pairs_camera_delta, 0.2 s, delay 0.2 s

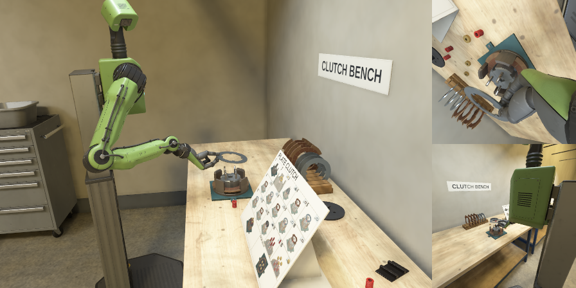R 6 54 1357, 90 -26 34, 15 93 33, 0, tips 13 40 124, 20 53 124, 5 52 124, -10 43 56. Base. Camera 646, -5 -95 -32

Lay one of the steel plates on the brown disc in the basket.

position x=-4 y=+24 z=+6 rotation rx=-0.4 ry=+1.4 rz=+2.3 thumb thumb_x=-1 thumb_y=+27 thumb_z=-13 index index_x=+0 index_y=-15 index_z=-7 middle middle_x=+0 middle_y=-10 middle_z=-5 ring ring_x=+0 ring_y=+0 ring_z=+0 | base forward=+0 left=+0 turn_left=+0.0
